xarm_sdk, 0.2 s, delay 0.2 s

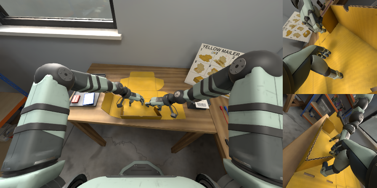R 462 -69 51, 7 17 -98, 27 95 18, 30, tips 12 10 91, 13 68 91, 5 37 62, -8 34 55. L 518 34 14, 3 -1 -100, -15 99 -1, 70, tips 12 3 105, 18 -80 105, 4 -80 105, -11 -81 102. Base. Head 0 52. Camera 125 0 623, 62 0 -78, 0 -100 0
right.set_servo_cartesian([462.4, -69.0, 50.8, 169.6, 0.9, 163.8])
right.set_gripper_position(311)
right.move_thumb(12.3, 10.4, 90.6)
right.move_index(13.0, 68.3, 91.3)
right.move_middle(5.2, 36.7, 62.2)
right.move_ring(-8.4, 33.8, 55.2)
left.set_servo_cartesian([517.7, 34.3, 14.3, -179.2, 1.4, -171.5])
left.set_gripper_position(739)
left.move_thumb(12.4, 2.6, 104.8)
left.move_index(17.7, -80.2, 105.2)
left.move_middle(3.6, -80.1, 105.3)
left.move_ring(-10.6, -81.2, 102.4)
base.move(0.0, 0.0, 0.0)
head.move(-0.1, 51.6)

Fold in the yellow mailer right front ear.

right.set_servo_cartesian([423.2, -33.5, 41.2, 169.9, 0.4, 167.0])
right.set_gripper_position(309)
right.move_thumb(12.4, 10.4, 90.1)
right.move_index(13.0, 68.2, 91.1)
right.move_middle(4.6, 36.6, 62.4)
right.move_ring(-8.4, 33.2, 55.3)
left.set_servo_cartesian([517.5, 35.3, 1.6, -179.6, 0.9, -171.3])
left.set_gripper_position(587)
left.move_thumb(12.4, -7.2, 105.7)
left.move_index(17.6, -80.7, 105.3)
left.move_middle(0.6, -88.0, 105.3)
left.move_ring(-10.7, -81.1, 102.4)
base.move(0.0, -0.1, 0.0)
